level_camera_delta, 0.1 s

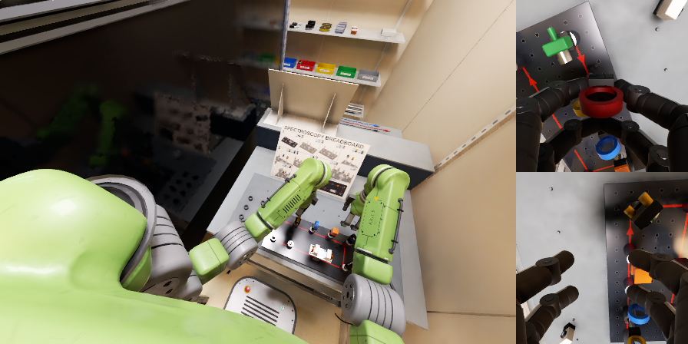R 358 647 271, 0 100 0, -41 0 -91, 47, tips 19 -32 147, 18 31 147, -18 31 146, -18 -31 147. L 172 665 319, 1 100 2, 71 -2 71, 18, tips 18 16 146, 18 -17 147, -18 -6 142, -18 6 142. Base. Camera 818, 0 79 61, 100 0 0

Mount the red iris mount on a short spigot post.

R500500500500500500501t500500500i500501500m500500500r500500500 L491502440498483501485t500484493i502523490m500510495r500490495 B500500500
